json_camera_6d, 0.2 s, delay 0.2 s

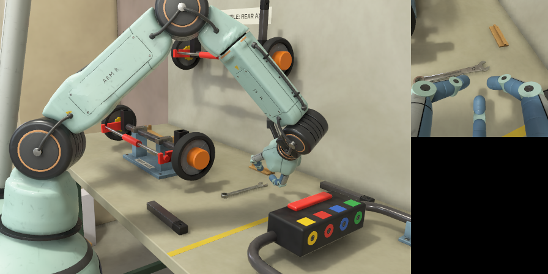R 173 89 1020, -14 40 91, 97 25 4, 28, tips 0 -24 145, 18 10 144, -18 10 144. Base. Camera 422, 2 -97 -25
{"arm": {"position": [0.173, 0.089, 1.020], "rotation": [0.211, -0.882, 0.421, 0.968, 0.248, 0.036], "gripper": 0.028, "thumb": [0.000, -0.024, 0.145], "index": [0.018, 0.010, 0.144], "middle": [-0.018, 0.010, 0.144]}, "base": [0.000, 0.000, 0.000]}

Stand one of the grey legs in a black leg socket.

{"arm": {"position": [0.272, 0.103, 1.027], "rotation": [0.212, -0.808, 0.549, 0.960, 0.068, -0.271], "gripper": 0.040, "thumb": [0.000, -0.028, 0.147], "index": [0.024, 0.014, 0.147], "middle": [-0.024, 0.014, 0.147]}, "base": [0.000, 0.000, 0.000]}
